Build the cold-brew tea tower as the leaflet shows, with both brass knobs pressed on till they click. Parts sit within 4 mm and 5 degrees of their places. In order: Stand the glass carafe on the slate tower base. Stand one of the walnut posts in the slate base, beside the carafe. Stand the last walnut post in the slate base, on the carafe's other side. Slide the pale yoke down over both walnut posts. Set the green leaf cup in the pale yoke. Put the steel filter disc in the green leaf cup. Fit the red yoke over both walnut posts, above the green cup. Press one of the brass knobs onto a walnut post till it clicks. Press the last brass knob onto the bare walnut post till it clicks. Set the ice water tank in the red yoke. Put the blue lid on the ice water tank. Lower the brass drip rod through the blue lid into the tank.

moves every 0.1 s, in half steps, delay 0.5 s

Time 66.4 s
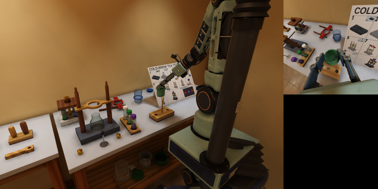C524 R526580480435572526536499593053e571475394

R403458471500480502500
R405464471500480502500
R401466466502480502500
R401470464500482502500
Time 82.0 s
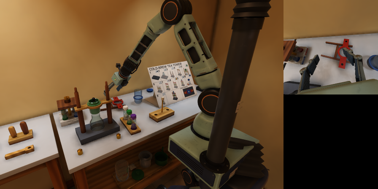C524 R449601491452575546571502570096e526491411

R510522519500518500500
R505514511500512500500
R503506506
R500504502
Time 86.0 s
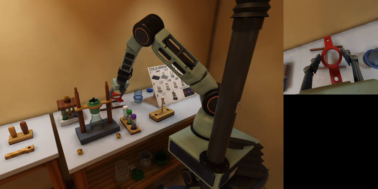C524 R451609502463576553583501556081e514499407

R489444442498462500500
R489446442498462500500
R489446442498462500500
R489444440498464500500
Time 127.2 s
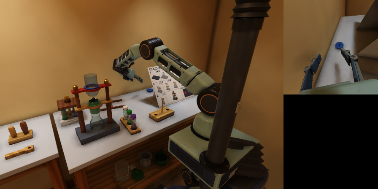C524 R490603556541560568585502447080e513534446

R527512509500506500500
R511506505
hold
R502500500
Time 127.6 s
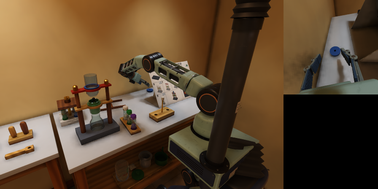C524 R505614566552560561575503434080e517547455

hold
hold
hold
R500500500500502500500
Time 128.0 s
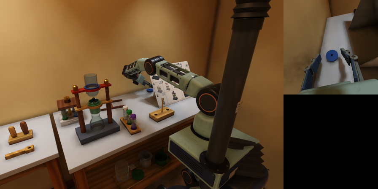C524 R510616568554560559572503431080e518549456

hold
hold
hold
R502506502
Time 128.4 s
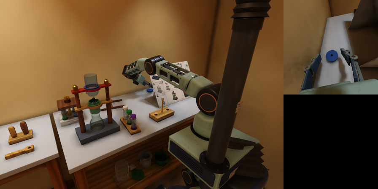C524 R511616568554560559572503431080e518549456

R503516506
R509528511500498500500
R512534516
R512532516
R511528513
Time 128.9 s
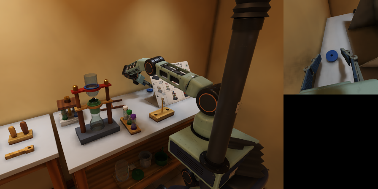C524 R511616568555560559572503430080e518550457

R507518509
R505510507
hold
hold
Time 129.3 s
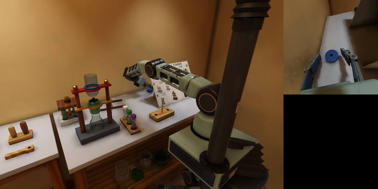C524 R513622571554560559572503431080e520557459

R500500500500500500467
hold
R500500500
hold
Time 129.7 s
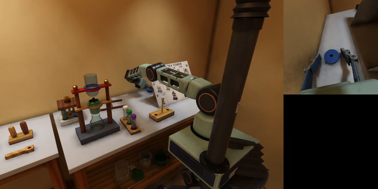C524 R514626573554560559572503431080e521560460

hold
hold
hold
hold
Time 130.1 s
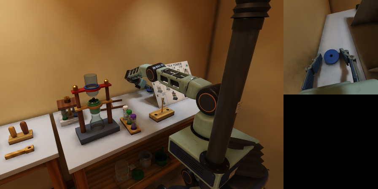C524 R514626573554560559572503431062e521560460

R498488500
R494476497
R477462489500498500500
R458454481500494500500
R439440471500490500500
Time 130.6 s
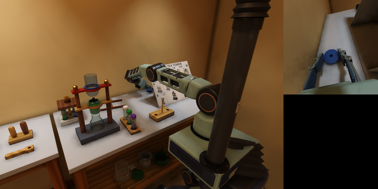C524 R514626573554560559572503431058e521560460

R430436462500488500500e471434458
R429434453500486500500
R433438450500484500500
R436440444500480500500
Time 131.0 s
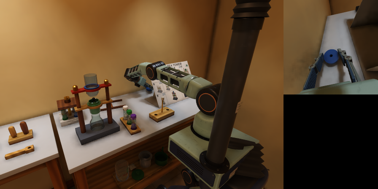C524 R511620571553560560573503432057e519554458

R437438438500478500500
R439438435498478500500
R443440433498478500500
R446442431500476498500
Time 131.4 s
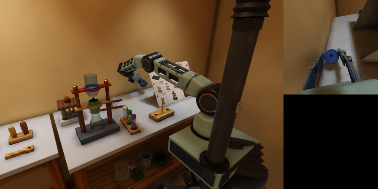C524 R496606563547560565580503440057e513537448

R448442426500474498500
R451442422498472500500
R455444420498472500500
R459446421498472500500
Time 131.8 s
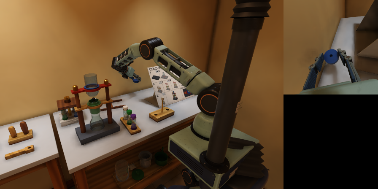C524 R482593549535560572589503454057e513519436

R460446415500472500500
R464446413500470500500
R464448411498470500500
R468450412498470500500
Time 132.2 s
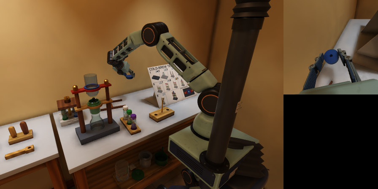C524 R471580533520559578596503473057e518503423

R470452412498468500500
R472454408500468500500
R475456406500468500500
R475458402498468500500
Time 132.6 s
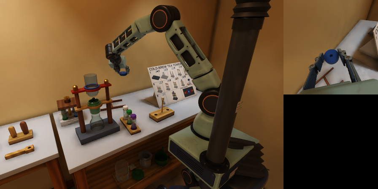C524 R462569514502559581600502496057e528490410

R479458405498468500500
R479460403498468500500
R481462401500468498500
R482466399500470498500
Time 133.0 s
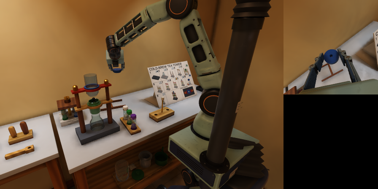C524 R456558494483559579598502520057e541482400

R482468399498470500500
R482472399498470500500
R480474397500470500500
R480482397500472500500
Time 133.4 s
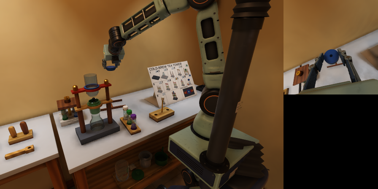C524 R451549472464559573590502543057e554477392

R479486403498474500500
R476492413498476500500
R476498429500482500500
R480504449500486500500
